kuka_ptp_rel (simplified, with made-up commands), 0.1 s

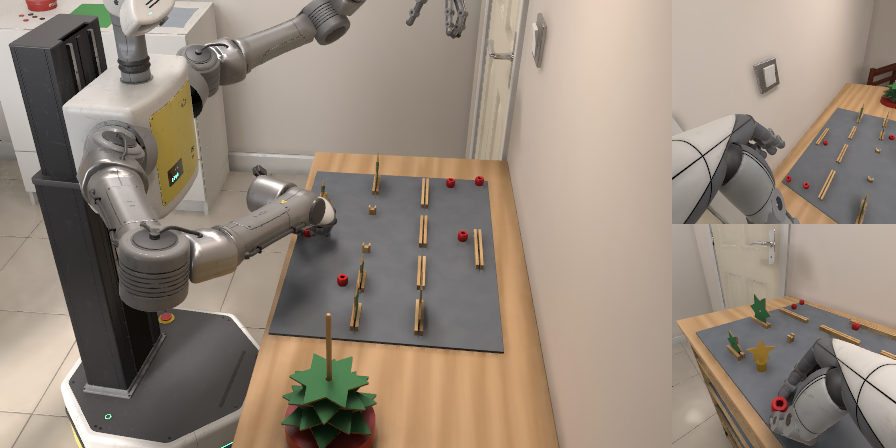R joints 69 74 -73 127 -95 34 -133, 435 -77 24, -27 42 -87, 84 54 0, 8, tips 16 33 134, 17 67 135, 7 47 77, -11 43 68. L joints 77 66 -18 81 106 -100 19, 639 332 349, -22 -37 -90, -86 52 0, 104, tips 9 10 133, 25 -112 135, 6 -113 135, -11 -113 131. Torso joints 531. Base. Camera 749 -1334 893, -16 82 -55, 98 19 -1

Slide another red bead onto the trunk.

R: PTP_REL {A1 0.11, A2 0.07, A3 0.08, A4 0.01, A5 0.22, A6 0.09, A7 -0.07}
R: GRIP(0.0)
R: SET_middle({middle_x 0.0, middle_y 0.0, middle_z -1.0})
R: SET_ring({ring_x 0.0, ring_y 0.0, ring_z -1.0})
